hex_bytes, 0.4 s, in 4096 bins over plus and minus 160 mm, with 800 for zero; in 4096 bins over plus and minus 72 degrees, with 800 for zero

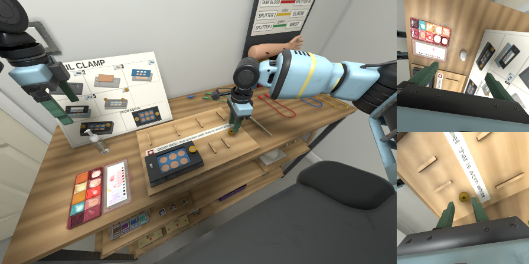R 142 366 390, 1 100 0, -14 1 99, 40. L -366 224 312, 0 100 -1, -44 1 90, 110. Base. Head -24 46. Camera 432, 0 72 69, 100 0 0

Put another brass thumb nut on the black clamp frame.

81681696C800800800A2C800800800800800800000800800800800800
